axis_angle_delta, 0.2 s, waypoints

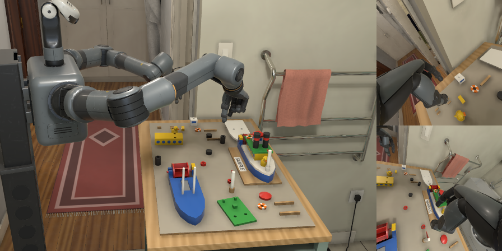R 582 -293 1150, -11 10 -99, 84 54 -4, 22, tips 17 20 123, 26 73 125, 6 44 75, -13 40 66. L 577 193 1032, 15 -12 -98, -48 -88 3, 22, tips 17 -20 124, 26 -72 125, 6 -44 75, -13 -40 67. Base. Camera -43 -1426 1711, 35 83 -42, 93 -37 4

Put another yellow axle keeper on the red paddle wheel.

right position: 0.0 0.0 0.0; gripper: 2.2; thumb: 0.0 0.0 0.0; index: 0.0 -0.1 0.0; middle: 0.0 0.0 -0.1; ring: 0.0 0.0 0.0
left position: 0.4 -1.0 -4.0; rotation: -0.12 -0.18 0.98 8.7; gripper: 2.2; thumb: 0.0 0.1 0.0; index: 0.0 0.0 0.0; middle: 0.0 0.0 -0.1; ring: 0.0 0.0 0.0
base: 0.0 0.0 0.0
